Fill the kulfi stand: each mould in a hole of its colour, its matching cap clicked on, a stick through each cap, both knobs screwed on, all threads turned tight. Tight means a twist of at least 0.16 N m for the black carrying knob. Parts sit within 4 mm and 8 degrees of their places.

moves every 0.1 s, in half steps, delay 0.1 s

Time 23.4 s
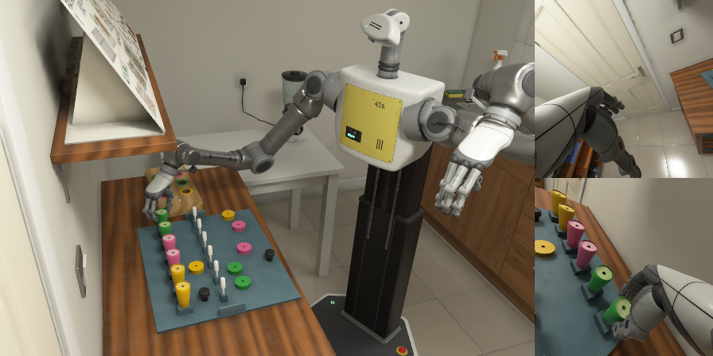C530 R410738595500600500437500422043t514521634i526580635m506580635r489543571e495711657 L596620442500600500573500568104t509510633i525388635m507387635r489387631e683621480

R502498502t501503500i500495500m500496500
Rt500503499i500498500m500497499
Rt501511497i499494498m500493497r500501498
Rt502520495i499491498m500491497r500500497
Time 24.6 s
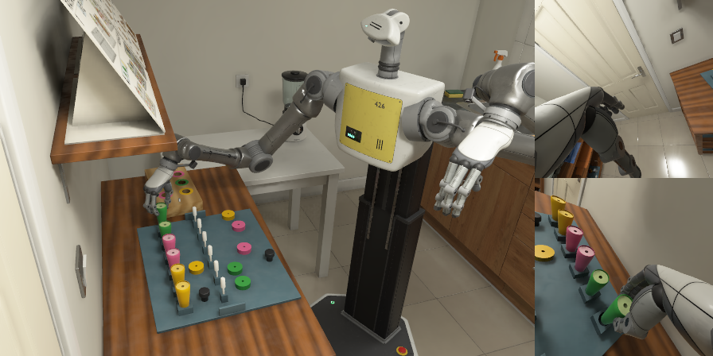C530 R410731596500600500437500422032t515526634i525574635m507574635r489544564e494710658 L596620442500600500573500568104t509510633i525388635m507387635r489387631e683621480

R482468584498514498500t501521495r500501498
R477474597500514498500t501521495
R476478601500514500500t501521495r500502499
R475482603500516500500t501521495e502490539
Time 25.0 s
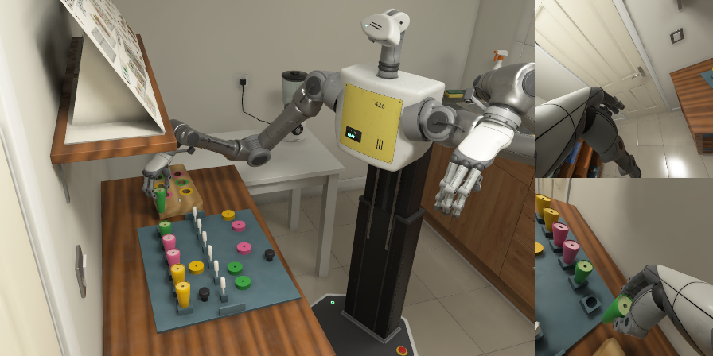C530 R405723614500600500429500429032t515526634i525574635m507573635r489545561e493707670 L596620442500600500573500568104t509510633i525388635m507387635r489387631e683621480

R475484603500516500500t501521494
R475488603500516500500t501521494
R475488605502518500500t501521494
R477492604502518500500t501521495
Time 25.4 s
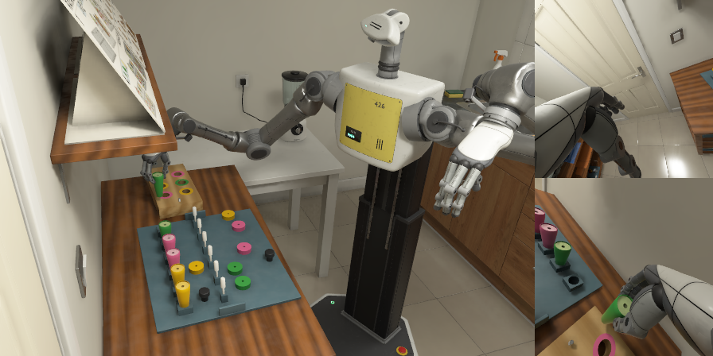C530 R400721634500600499422500437032t515526634i525574635m507573635r489547560e493705677 L596620442500600500573500568104t509510633i525388635m507387635r489387631e683621480

R477494604500516500500t501521495
R475496603500516500500t501521495
R475498603502516500500t501521494
R478504602502516500500t501521494
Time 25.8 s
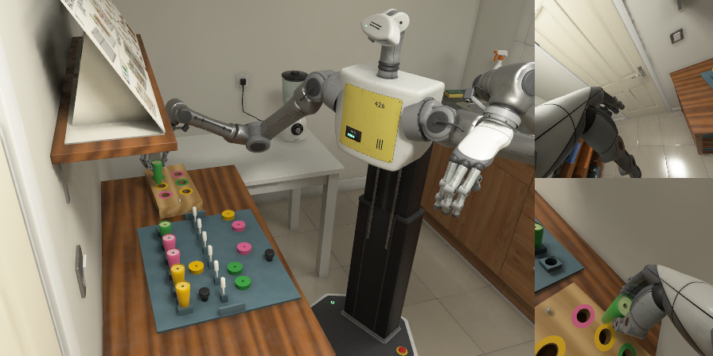C530 R395720656501600499415500447032t514526634i525574635m507573635r489547560e494701685 L596620442500600500573500568104t509510633i525388635m507387635r489387631e683621480

R479508594502514500500t501521494
R482514580502512500500t501521494e499492512
R489516551500510502500t501521495m499490497e500498502
R496518526t501521495
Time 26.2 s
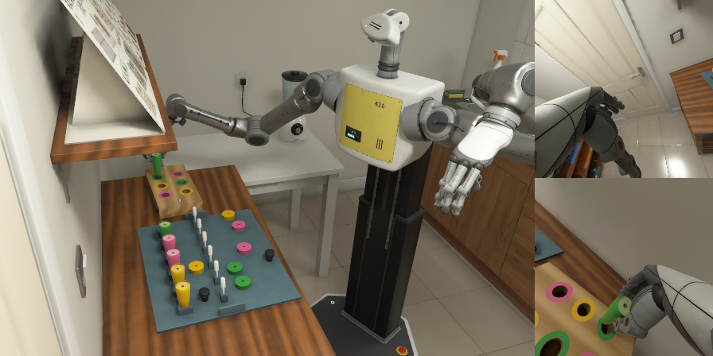C530 R390722676501600500410501456032t515526634i525574635m507573635r489547560e494698691 L596620443500600500573500568104t509510633i525388635m507387635r489387631e683621480

Rt501521495
R504502501502500500500t501521494m500490497
Rt501521494 L504500501
R502498500t501521494
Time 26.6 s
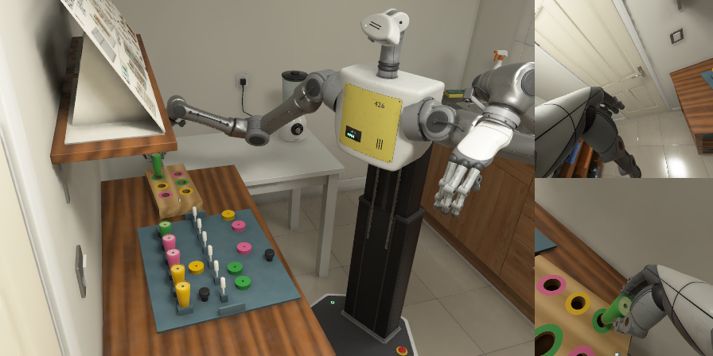C530 R389725680500600500409500458032t515526634i525574635m506573635r489547560e494698691 L596620442500600500573500568104t509510633i525388635m507387635r489387631e683621480

Rt501521494
R502506500t501521494
R502516500t501521494
R502522500498500500500t501521494
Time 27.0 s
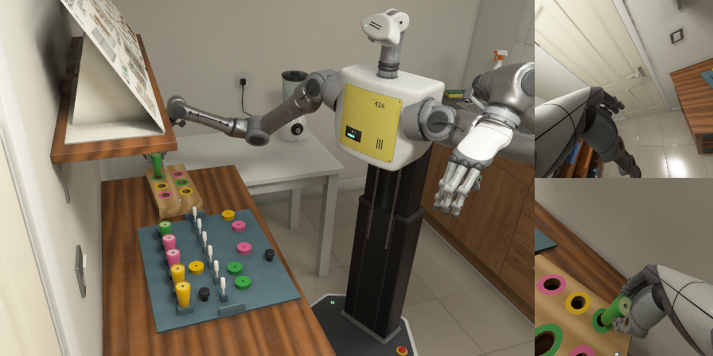C530 R389725680500600500409500458032t515526634i525574635m506573635r489547560e494698691 L596620442500600500573500568104t509510633i525388635m507387635r489387631e683621480

R502524500t500521494
R502530500t500521494
R502534500t500521494
R502530500t500521494
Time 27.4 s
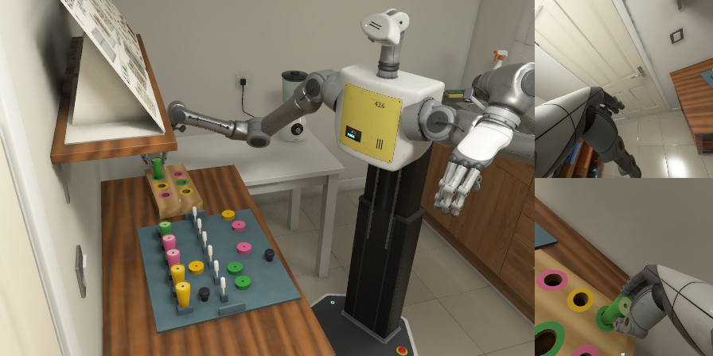C530 R389731680501600499409500458032t515526634i525574635m506573635r489547560e495699690 L596620442500600500573500568104t509510633i525388635m507387635r489387631e683621480

R504524501t500521494
R504512501t500521494
Rt500521494
Rt500521494
